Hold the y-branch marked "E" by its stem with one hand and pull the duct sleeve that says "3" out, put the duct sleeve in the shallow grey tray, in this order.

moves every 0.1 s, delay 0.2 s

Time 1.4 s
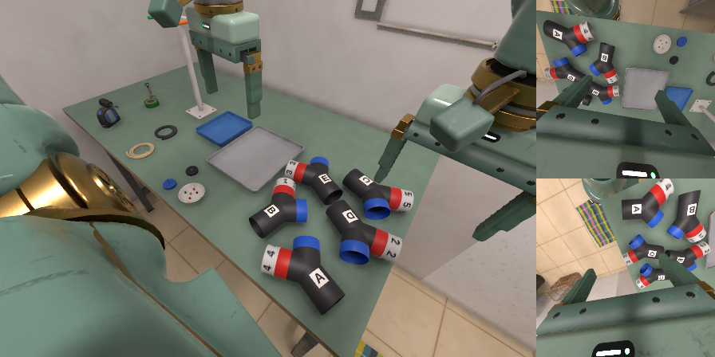C547 R553556295500600500431500572110e596507236 L487548344500600500431500572110e421486317

hold
R499501501501502500500 L501500500501502499500
R499505505501505500500 L504501501502505499500
R498512512503513501500 L511504505506512498500
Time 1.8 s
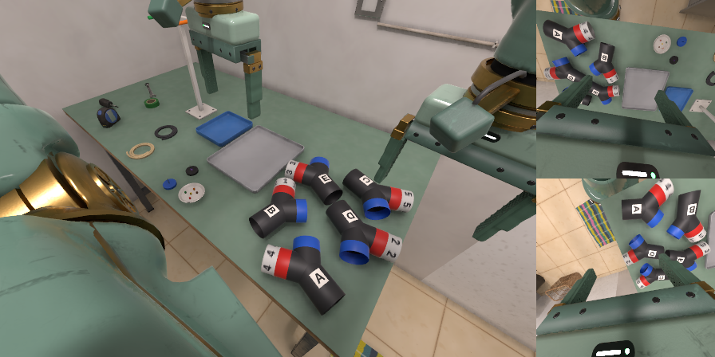C547 R553556295500600501431500573110e596507236 L487548344500600500431500572110e421486317

R498520521506522502476 L519507509511521496478
R498526527508528503500 L524508511515526495500
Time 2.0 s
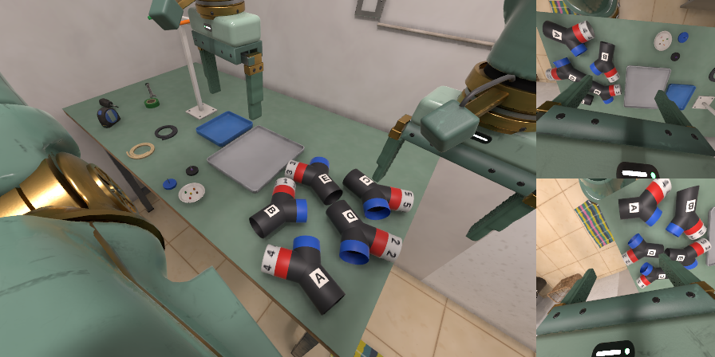C547 R553558297500600502436499576110e596508237 L489549344501600502435499576110e420487318

R497528529509531504500 L526509511517529496500
R496528530509532505500 L527509511518529498500
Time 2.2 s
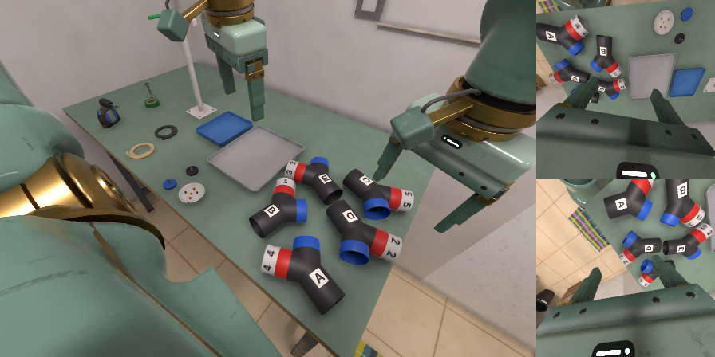C547 R553563302499600507451494587086e596511239 L494551346505599511449493586088e421489321

R496528530509532506500 L527508512519529499500
R497529531508532508500 L527508512520529500500e509513517
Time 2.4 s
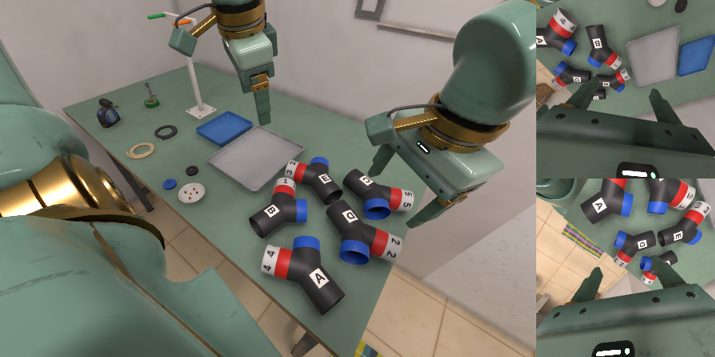C547 R552569309498599513473487595086e596517242 L499553349511597522469483593088e422492324

R497529531508532509500 L527508512521528502500e512510516
R496528530509531509500 L527507511522527504500e515506513
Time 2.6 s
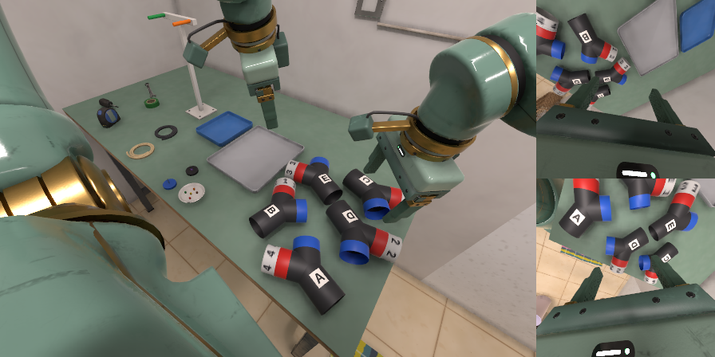C547 R551575315497598520498480598086e595523244 L505555352517593532489469595088e424494328

R496528530509531510500 L528507511523527505500
R497528530508530511500e491537507 L527507511523525506500
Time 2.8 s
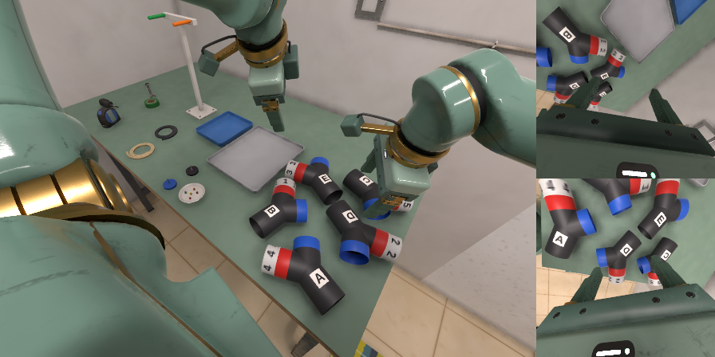C547 R551582322495597526523476594086e594530247 L511557354522588543509455589088e427496331

R497528531508530512500 L527507511524524508500
R496528530508530513500 L526506510525522509500
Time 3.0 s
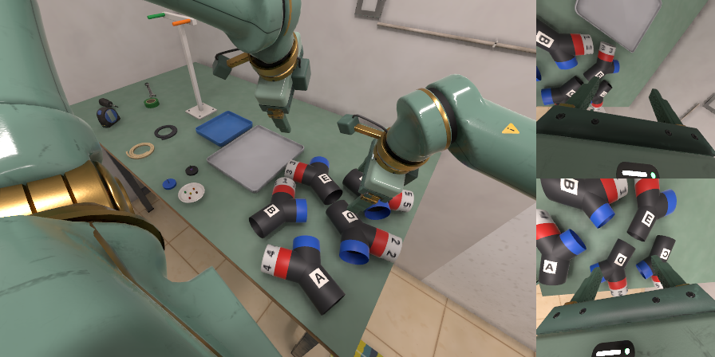C547 R550588329494594532545473585086e592537249 L517558357527581552528442576088e430497334

R497528529508529514500 L526507510525521510500
R497523526507525513500 L523505508522518510500e528501508
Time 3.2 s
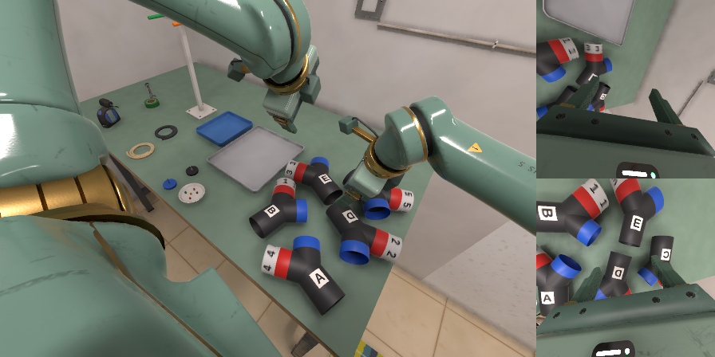C547 R549594335494592538566475571086e589545251 L523560359532573561544432558088e436496336

R498518520505519511500 L518504506517513508500
R498511512504512507500 L510502504511508505500
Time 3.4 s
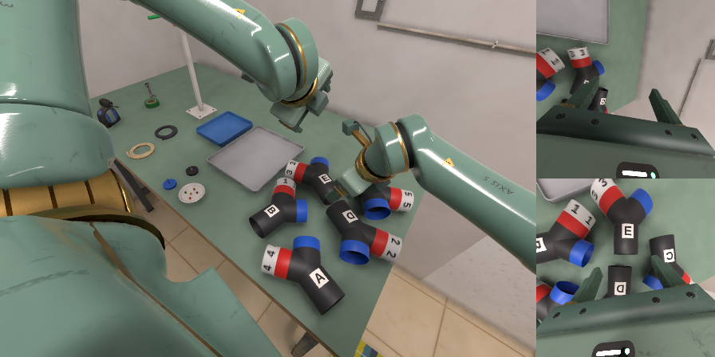C547 R549600342493589544581480555086e586552252 L528562362536564568557427538088e443495338

R499504505 L504500501505504502500
R500500501501501500500 L501499500502501500500
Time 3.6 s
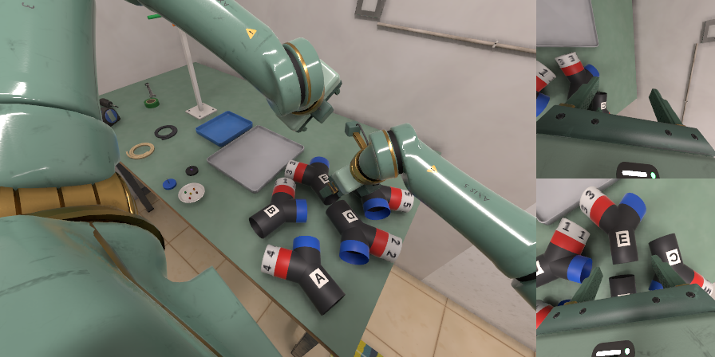C547 R548604345492588547589485543086e583557253 L531562363538559571564427525088e448496339

hold
hold
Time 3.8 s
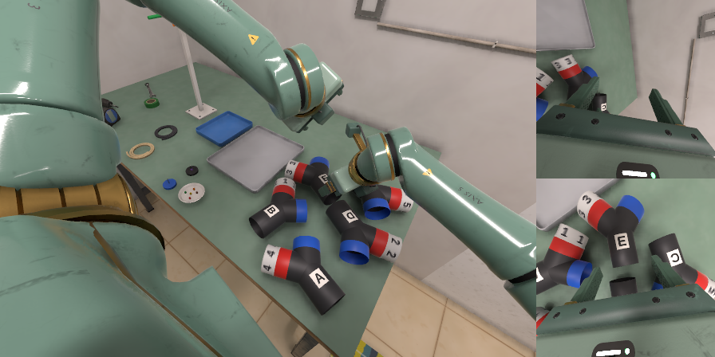C547 R548604346492587549590485541086e582559253 L532562363539557572565427522088e449496339

hold
hold
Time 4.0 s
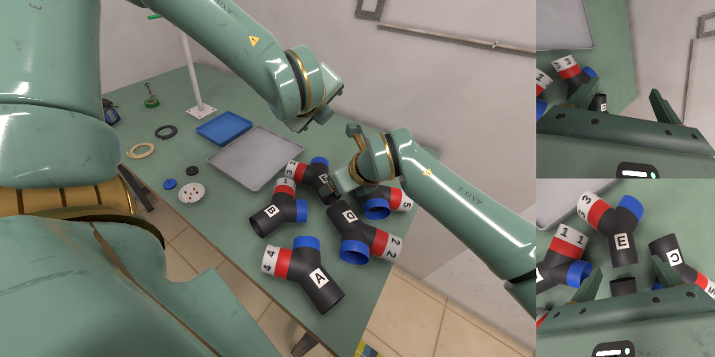C547 R548604346492587549590485541086e582558253 L532562363539557572565427522088e450496339

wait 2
L499499499
R499499499
hold
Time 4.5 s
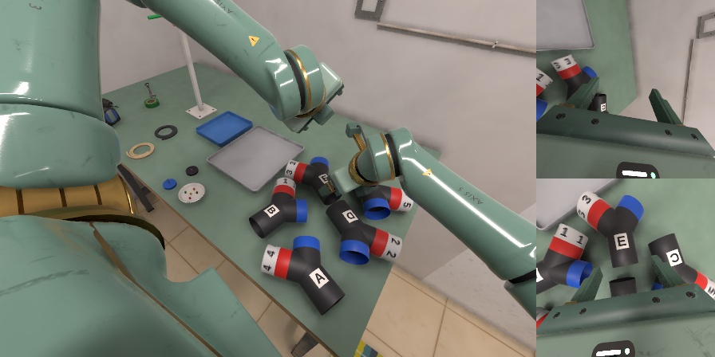C547 R548604346492587549590485541086e582558253 L532562363539557572565427522088e450496339

hold
R500500500
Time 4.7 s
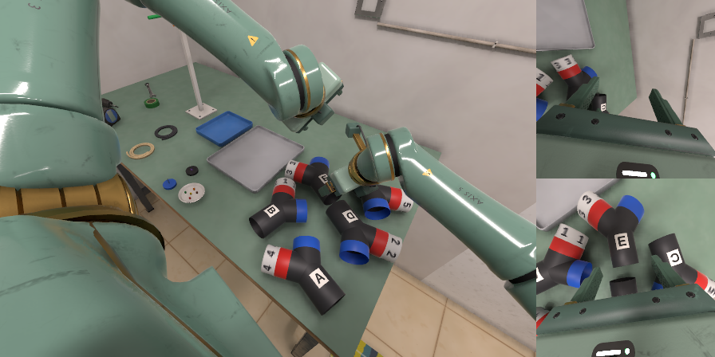C547 R548604346492587549590485541086e582558253 L532562363539557572565427522088e449496339

R500502502500501500500
R499505504
R498514507
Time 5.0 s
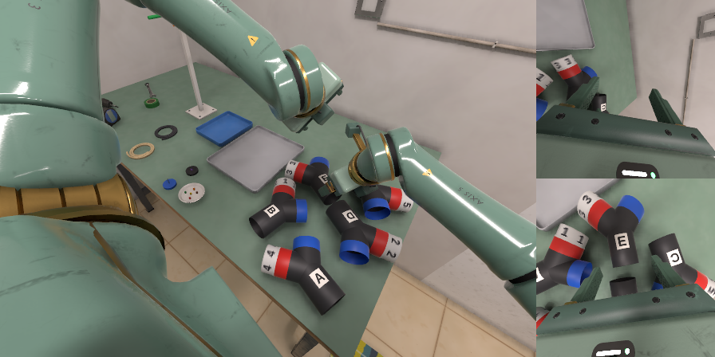C547 R548604346492587549590485541086e582558253 L532562363539557572565427522088e449496339

R498524509
R499529508
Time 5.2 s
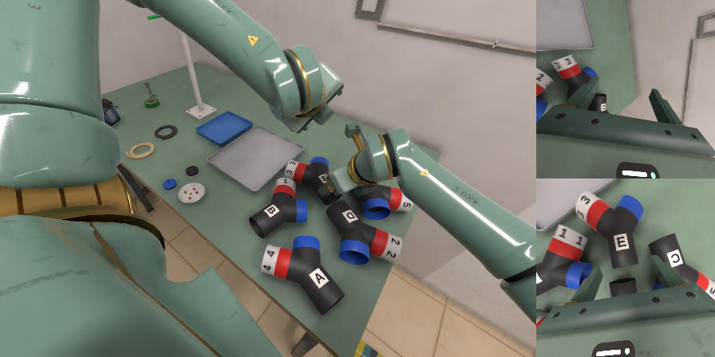C547 R548605347493587549590485541086e581559253 L532562363539557572565427522088e449496339

R499528507
R498522506
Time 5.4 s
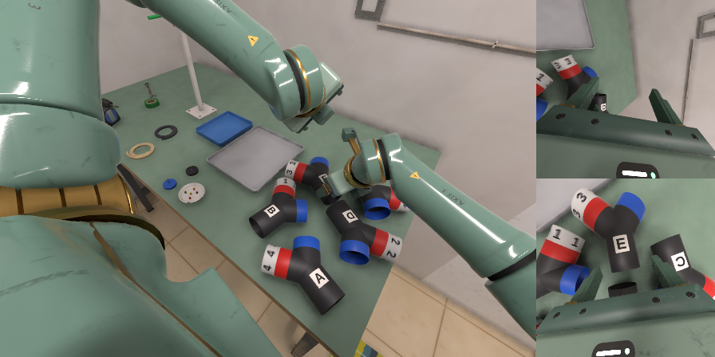C547 R548611349493587549590485541086e577561254 L532562363539557572565427522088e449496339

R499515504
R499508502
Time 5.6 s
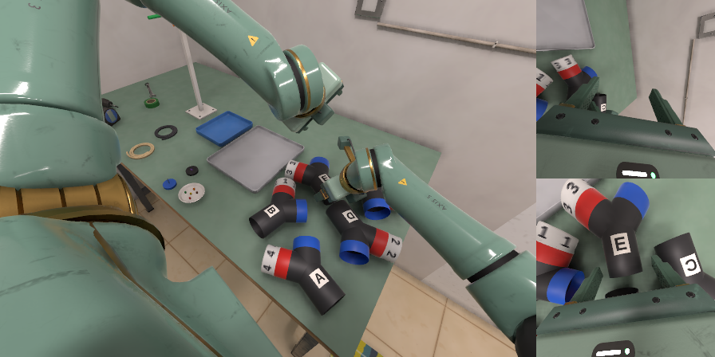C547 R547617351492587548590485541086e574564255 L532562363539557572565427522088e449496339

R500503500
hold
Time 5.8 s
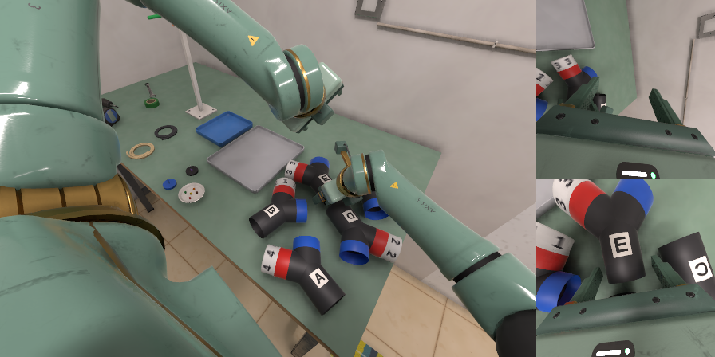C547 R547621352492587549590485541086e571566256 L532562363539557572565427522088e449496339

hold
hold
